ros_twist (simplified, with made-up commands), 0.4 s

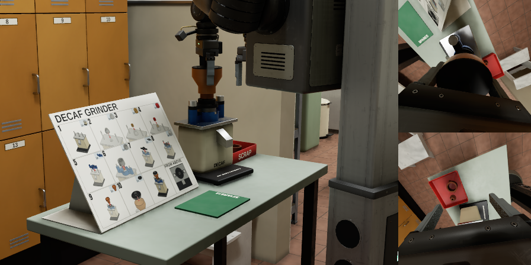R 553 -274 261, 0 0 -100, -99 -17 0, 110. L 524 -45 296, 0 -1 -100, 88 -47 0, 91. Base. Camera -814 1095 510, 75 -62 -21, -64 -77 0

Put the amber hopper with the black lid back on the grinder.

right_twist: {linear: {x: 0.000, y: 0.000, z: 0.000}, angular: {x: 0.00, y: 0.00, z: 0.00}}
right_gripper: {position: 0.110}
left_twist: {linear: {x: -0.001, y: -0.001, z: -0.020}, angular: {x: 0.00, y: 0.00, z: 0.00}}
left_gripper: {position: 0.086}
cmd_vel: {linear: {x: 0.000, y: 0.000}, angular: {z: 0.000}}
